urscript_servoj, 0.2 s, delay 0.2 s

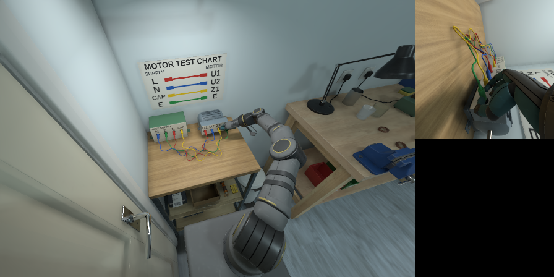R joints 51 75 50 54 10 61 -138, 623 -121 58, 55 16 -82, -3 98 18, 8, tips 15 25 90, 15 54 92, 5 37 61. Torso joints 571. Base. Head -14 48. Camera 17 138 693, 65 -17 -74, -25 -97 0
servoj([0.8883, 1.3089, 0.8764, 0.9485, 0.1773, 1.0701, -2.4081])
rq_move(230)
set_thumb([0.015, 0.025, 0.090])
set_index([0.015, 0.054, 0.092])
set_middle([0.005, 0.037, 0.061])
set_torso([0.571])
set_base([0.000, 0.000, 0.0000])
set_head([-0.2519, 0.8313])

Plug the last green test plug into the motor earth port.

servoj([0.9704, 1.2594, 0.8896, 1.0959, 0.1866, 1.0188, -2.4363])
rq_move(231)
set_index([0.014, 0.054, 0.092])
set_middle([0.005, 0.037, 0.062])
